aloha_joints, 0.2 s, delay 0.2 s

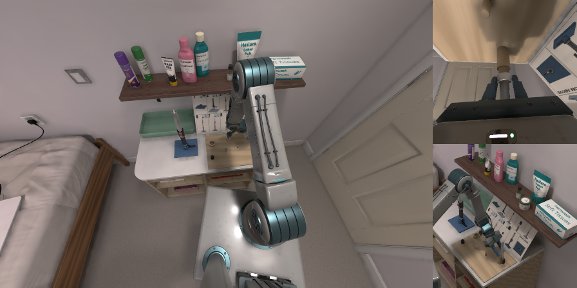R joints -19 52 -2 113 -80 40 -24, 559 0 800, 29 -60 -74, 90 44 0, 32. Torso joints 536. Camera -6 159 1534, 53 6 -84, 12 -99 0
[-0.333, 0.900, -0.041, 1.966, -1.392, 0.703, -0.420, 0.29, 0.536]

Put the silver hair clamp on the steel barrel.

[-0.271, 0.646, 0.042, 2.016, -1.219, 0.807, -0.689, 0.00, 0.537]
